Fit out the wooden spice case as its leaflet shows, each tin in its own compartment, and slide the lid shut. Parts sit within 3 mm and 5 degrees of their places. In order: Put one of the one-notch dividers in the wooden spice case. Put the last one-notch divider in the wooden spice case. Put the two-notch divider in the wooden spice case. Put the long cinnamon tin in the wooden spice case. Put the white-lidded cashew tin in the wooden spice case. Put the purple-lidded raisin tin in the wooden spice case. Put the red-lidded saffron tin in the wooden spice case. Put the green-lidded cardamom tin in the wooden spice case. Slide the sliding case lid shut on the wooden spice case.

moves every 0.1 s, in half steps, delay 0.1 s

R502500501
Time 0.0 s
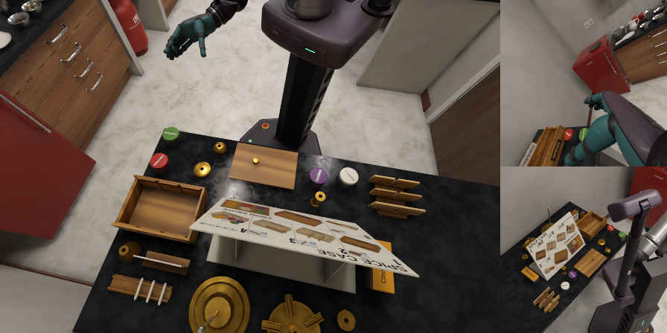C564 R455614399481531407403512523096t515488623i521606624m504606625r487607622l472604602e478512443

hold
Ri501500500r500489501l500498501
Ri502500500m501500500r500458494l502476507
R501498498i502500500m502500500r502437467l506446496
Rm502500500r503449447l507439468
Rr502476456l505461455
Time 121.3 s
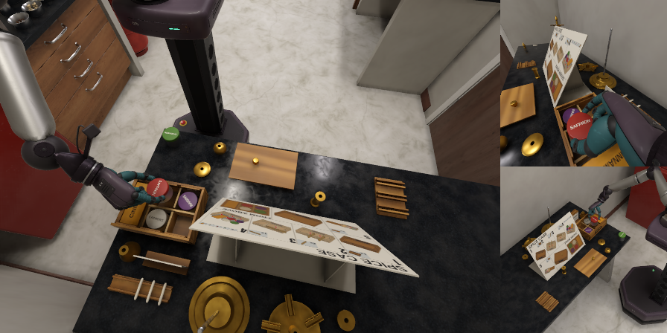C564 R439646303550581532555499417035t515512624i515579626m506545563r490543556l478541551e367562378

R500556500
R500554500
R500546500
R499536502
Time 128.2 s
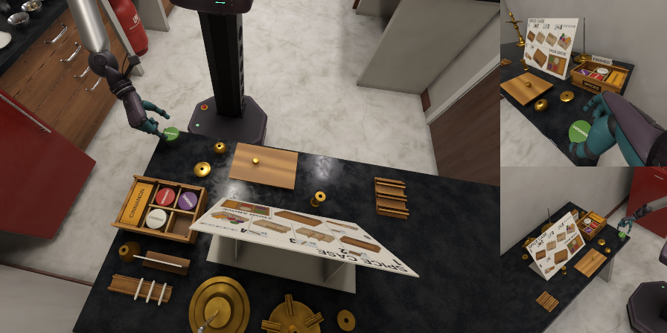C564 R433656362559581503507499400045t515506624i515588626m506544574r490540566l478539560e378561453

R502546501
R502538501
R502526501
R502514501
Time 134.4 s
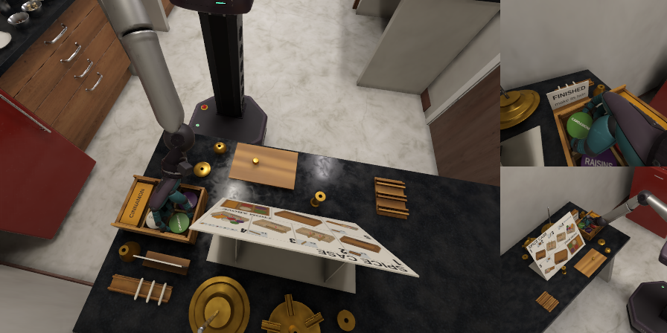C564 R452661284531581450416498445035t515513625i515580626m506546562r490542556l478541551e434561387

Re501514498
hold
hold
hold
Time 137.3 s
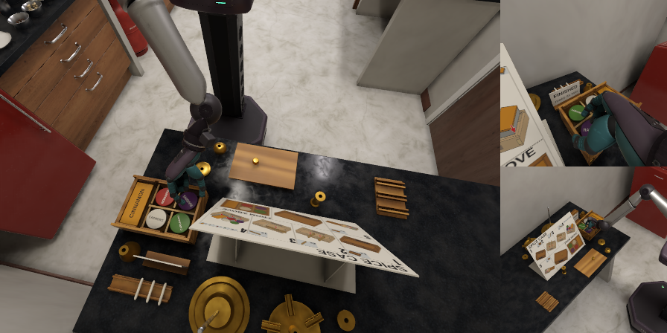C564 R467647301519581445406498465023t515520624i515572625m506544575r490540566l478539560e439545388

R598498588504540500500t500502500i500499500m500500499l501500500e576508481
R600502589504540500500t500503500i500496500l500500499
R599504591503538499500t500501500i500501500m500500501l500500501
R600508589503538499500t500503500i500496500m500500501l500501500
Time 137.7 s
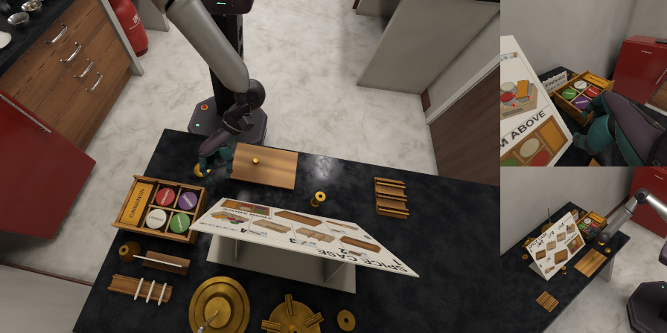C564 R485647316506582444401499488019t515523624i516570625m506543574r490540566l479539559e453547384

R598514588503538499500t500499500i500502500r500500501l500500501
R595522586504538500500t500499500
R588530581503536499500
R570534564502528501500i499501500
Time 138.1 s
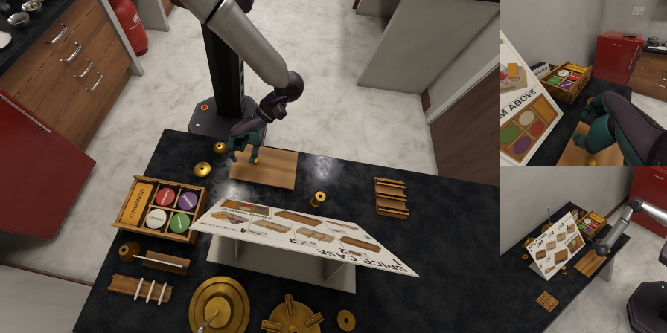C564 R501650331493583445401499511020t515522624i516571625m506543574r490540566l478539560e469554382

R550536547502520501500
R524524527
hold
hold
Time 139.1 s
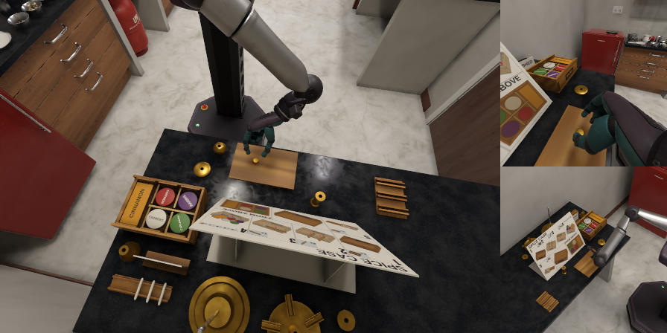C564 R508656337488584447402499520020t515522624i515572625m506543574r490540566l478539560e476560383

R500542500
R499554502
R499552502
R499540502499500497500
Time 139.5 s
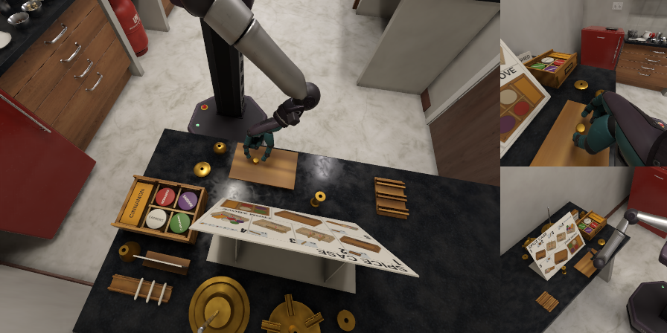C564 R508664337489584447402500520020t515522624i515572625m506543574r490540566l478539560e478567383

R499520502
hold
hold
hold
Rt500504500i500495500
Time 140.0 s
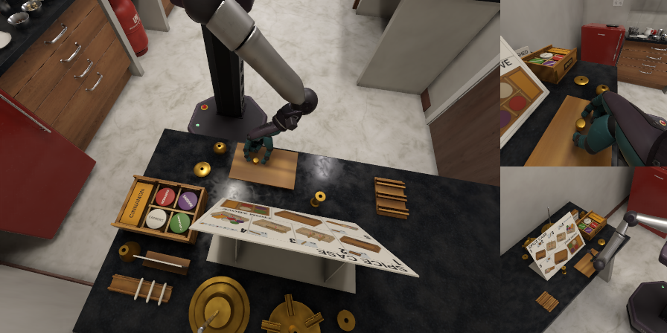C564 R508667337489584447402501521020t515522624i515572625m506543574r490540566l478539560e478568383

hold
Ri500495500
Rt500503500i500495500
Rt500503500i500495500
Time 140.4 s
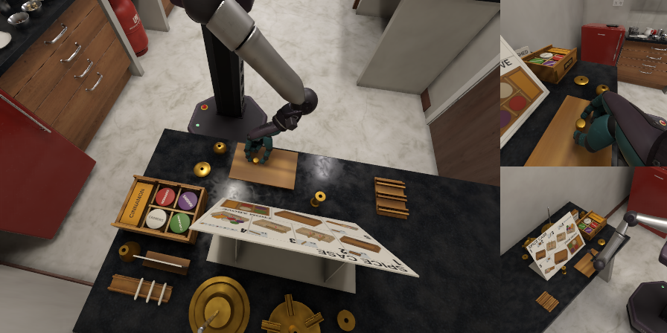C564 R508667337489584447402501521013t515526624i515566626m506543574r490540566l478539560e478568383

Ri501495500
Rt500503500
Rt500503501i500500499
Rt500501500
Rt500504499i501493498m500500499r500500499l501500499
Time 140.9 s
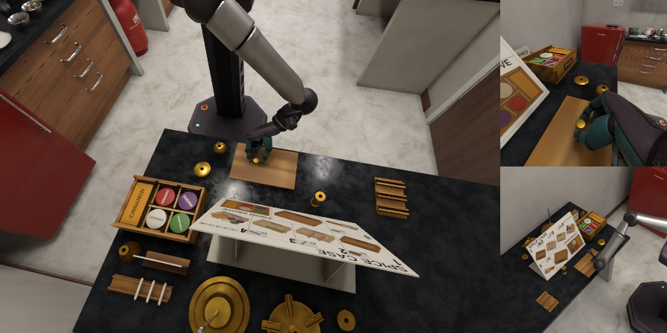C564 R508667337489584447402501521009t515529625i516563625m506543575r490540566l478539560e478568383

Rt501510497i502486497m500500497r500500497l501500497
Rt501514495i503483495
R499488502t501515495m500500497r500500497l501500497
R499466502i502485495m500500497r500500497l501500497
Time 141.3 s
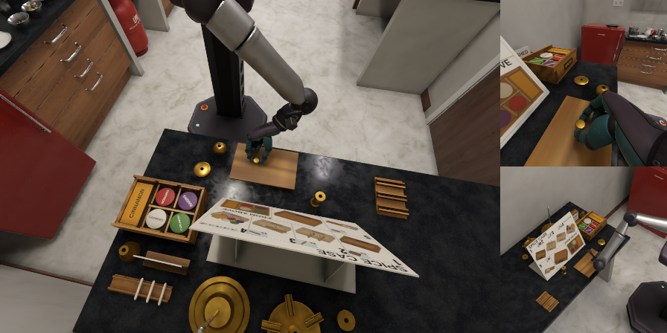C564 R508667337489584447402501521007t515529624i516560625m506544572r490540564l479539558e478568383

R485440499m500500497r500500497
R458420494m500500497r500500497l500500498e446442494
R426420486500498500500t504516495m500500497r500500497l500500498
R400436479
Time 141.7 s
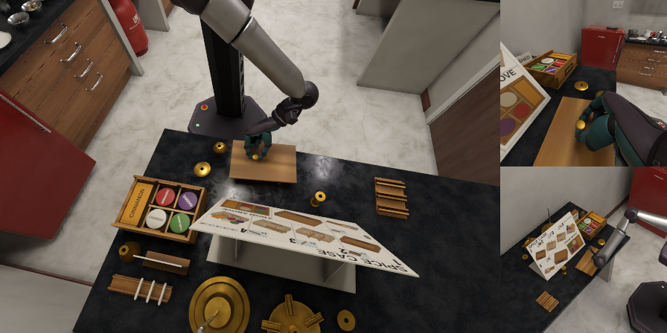C564 R504657336490584447402501520007t513529624i516560625m506544568r490540560l479539555e470559382

R383456477m500500497r500501497l500501498
R377468476498498499500
R374476474m500500497
R374480474498498499500m500501498r499501499l500501499
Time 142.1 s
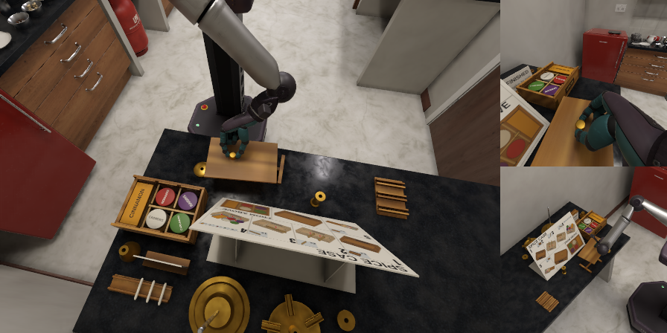C564 R484649332491584446402501519007t514530624i516560625m507544565r490541557l479540552e454549384

R372484473
R373486476499498497500
R371488475t505516495m500501499r500502499l500501499e414480529
R371488475499498497500
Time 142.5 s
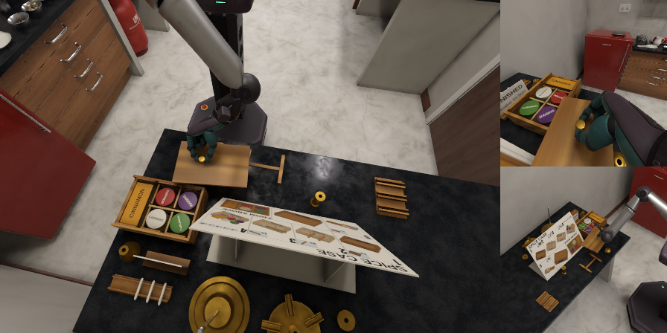C564 R461647326492584446402502518008t514530624i516560625m507545563r490541557l478541552e439544388

R371490475500496500500
R372492473
R371494475498498499500
R372496473498498499500
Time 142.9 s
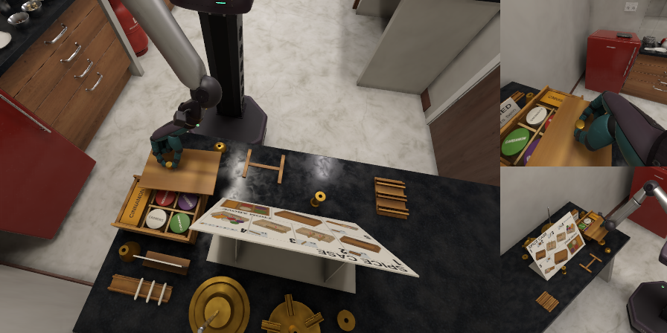C564 R438646321493584446401502516008t516530624i516560625m507546562r490543556l478542551e426541394

R371496475498498499500
R374496474
R373496476499498497500e446512530
R374500474
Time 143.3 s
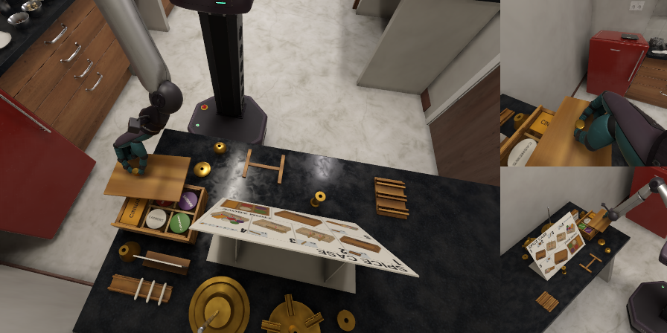C564 R415646316494583445401503515008t516530624i516560625m507546562r490543556l478542551e417541399

R371502475499496497500
R374504474
R374506474
R375510475498498499500
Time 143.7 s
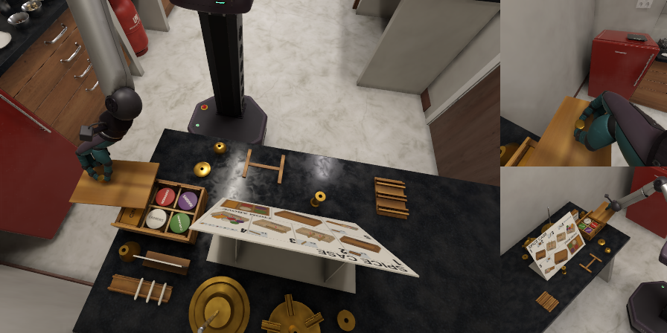C564 R393646311497583445401504513008t516530624i516560625m507546562r490543556l478542551e409546404

R390514478
R412518483498498499500
R445516489
R472508497
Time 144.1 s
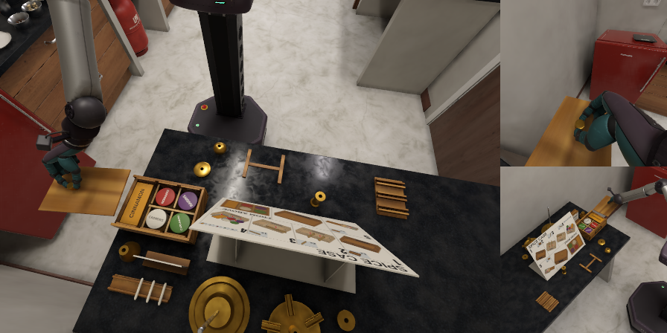C564 R374650307498583445401505512008t516530624i516560625m507546562r490543556l478542551e406553405

hold
hold
hold
hold
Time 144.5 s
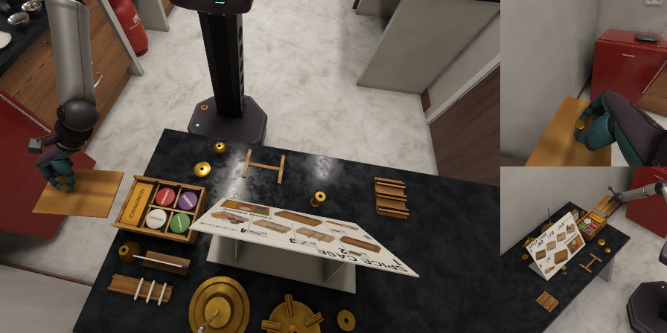C564 R372650307498583444401505512008t516530624i516560625m507546562r490543556l478542551e405554405

hold
hold
R504498500
hold
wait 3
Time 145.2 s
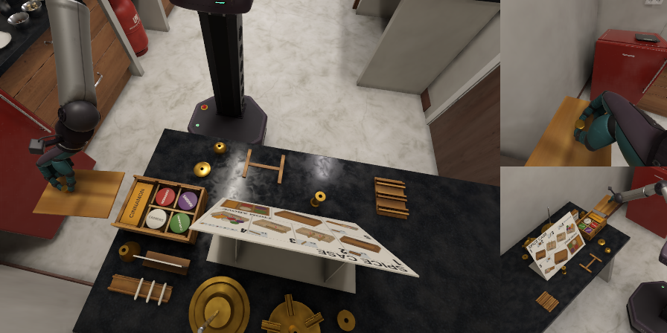C564 R372650306498583444401505512008t516530624i516560625m507546562r490543556l478542551e406554405

R505500503501500503500
R507504504502500505500
R512510504503500506500
R510514503503502506500
R513512500
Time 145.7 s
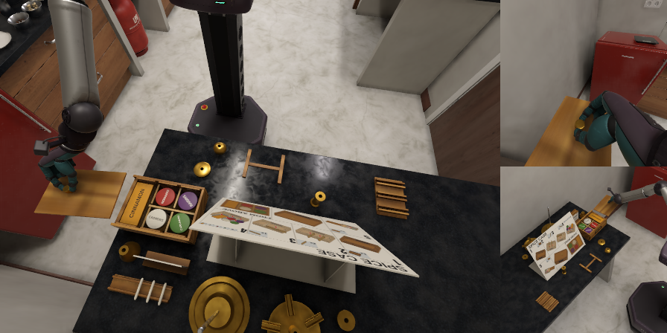C564 R373652307495584446401502512008t516530624i516560625m507546562r490543556l478542551e407555403

R516508499
R514504499
R510500498
R504500493
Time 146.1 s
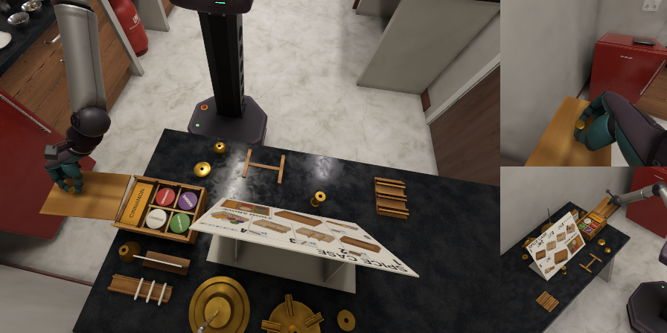C564 R375654306494584446401501512008t516530624i516560625m507546562r490543556l478542551e409556402

R502498488
R500500487
R502500492
R504504502500504500500
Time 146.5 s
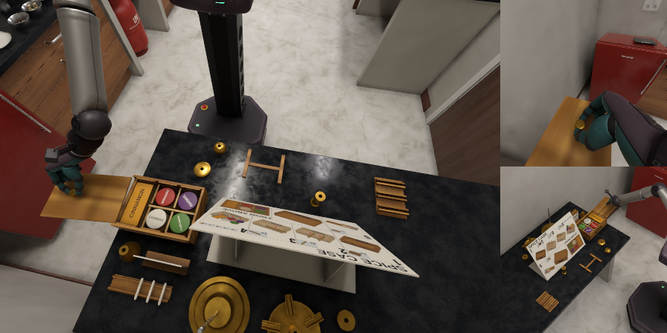C564 R376654304494584446401500512008t516530624i516560625m507546562r490543556l478542551e410558401

R507506508500508500500
R511506513500510500500
R512504515500510500500
R511502517500510500500
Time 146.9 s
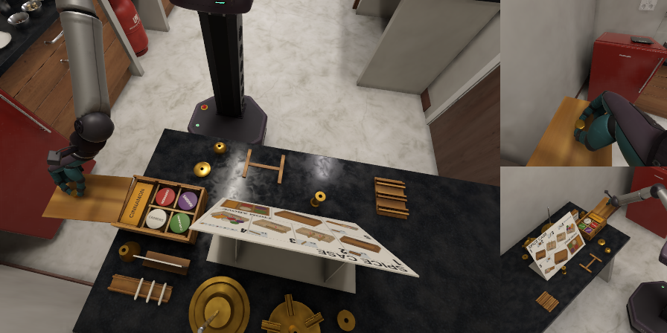C564 R377655305491584447401500517008t516530624i516560625m507546562r490543556l478542551e411558400

R510500515500510500500
R514498512t502516495i502486495
R518496509500504500500
R521496507
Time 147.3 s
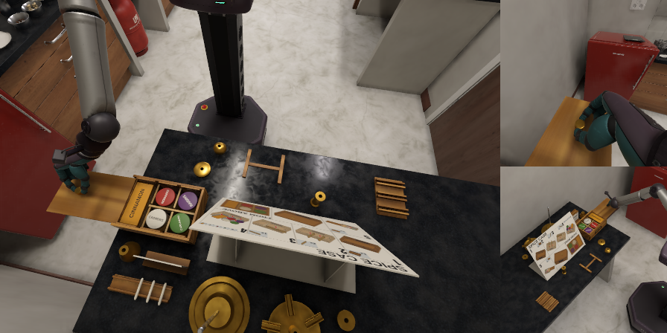C564 R379656307489584447402500522008t516530624i516560625m507546562r490543556l478542551e412558399

R520496501
R516496499
hold
hold
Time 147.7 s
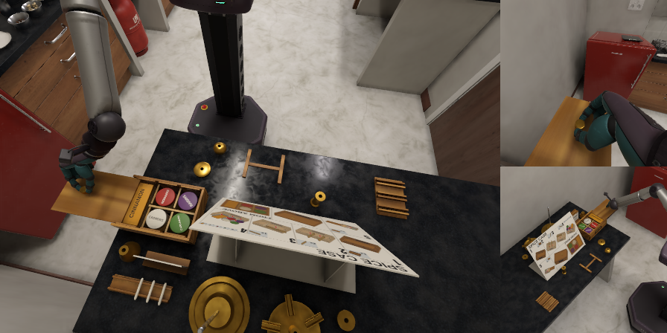C564 R382656307488584447402500522008t516530624i516560625m507546562r490543556l478542551e413557399

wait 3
R498498504
hold
hold
R499496502
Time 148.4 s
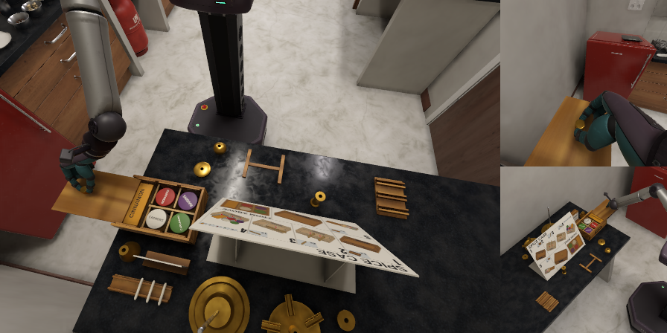C564 R382655308488584447402500522008t516530624i516560625m507546562r490543556l478542551e413557399

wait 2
R514496499
R532494494499498502500
R555494491
R570496487e525504484
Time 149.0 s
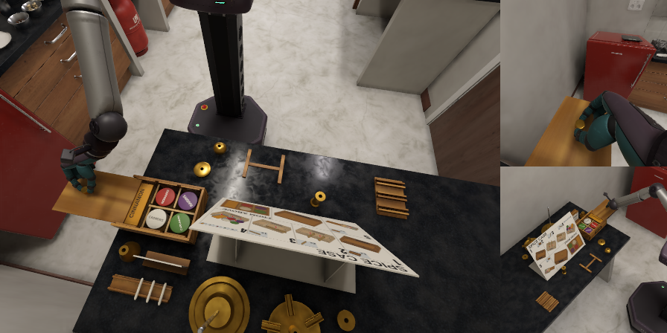C564 R385655307488584447402500522008t516530624i516560625m507546562r490543556l478542551e414556397

R580498486
R582498487
R582498487
R582498487
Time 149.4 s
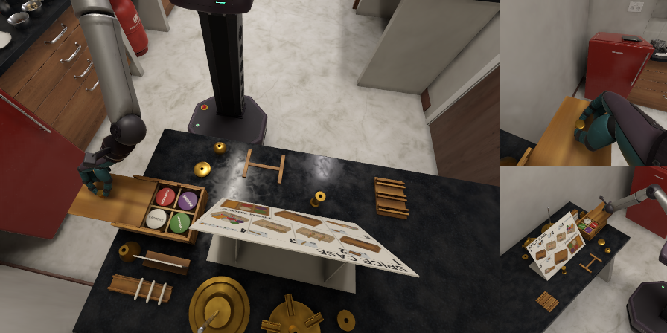C564 R398655304488584447402499521008t516530624i516560625m507546562r490543556l478542551e420557394

R582498487
R582498487
R582498487
R580498486
